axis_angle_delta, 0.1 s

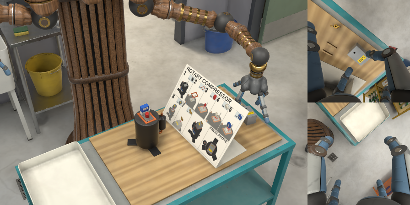R 532 -512 444, 25 13 -96, 37 -93 -3, 195, tips 0 -110 179, 109 0 179, 0 109 179, -109 0 179. L 596 654 113, 0 0 -100, -11 99 0, 65, tips 0 43 179, 146 0 158, 0 -42 179, -144 0 160. Base. Camera 1860 -166 1359, -73 19 -65, 26 97 -1

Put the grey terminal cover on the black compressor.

right position: 0.0 0.0 0.0
left position: 0.0 0.0 -1.6; gripper: 6.5; thumb: 0.0 -0.1 0.0; index: 0.1 0.0 -0.1; middle: 0.0 0.0 0.0; ring: -0.3 0.0 -0.3
base: 0.0 0.0 0.0
